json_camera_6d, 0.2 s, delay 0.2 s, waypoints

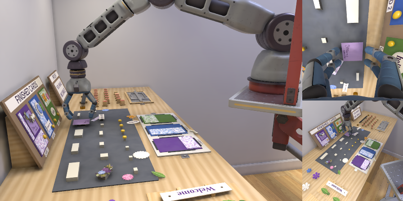R -281 55 1037, 0 97 25, -98 5 -19, 61, tips 18 -39 146, 18 38 147, -18 38 146, -18 -39 147. Base. Camera 351, 0 -97 -24
{"arm": {"position": [-0.281, 0.055, 1.037], "rotation": [0.194, 0.241, -0.951, -0.981, 0.050, -0.188], "gripper": 0.061, "thumb": [0.018, -0.039, 0.146], "index": [0.018, 0.038, 0.147], "middle": [-0.018, 0.038, 0.146], "ring": [-0.018, -0.039, 0.147]}, "base": [0.000, 0.000, 0.000]}

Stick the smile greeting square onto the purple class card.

{"arm": {"position": [-0.281, 0.068, 1.042], "rotation": [0.202, 0.237, -0.950, -0.979, 0.049, -0.196], "gripper": 0.062, "thumb": [0.018, -0.039, 0.146], "index": [0.018, 0.038, 0.147], "middle": [-0.018, 0.038, 0.146], "ring": [-0.018, -0.039, 0.147]}, "base": [0.000, 0.000, 0.000]}
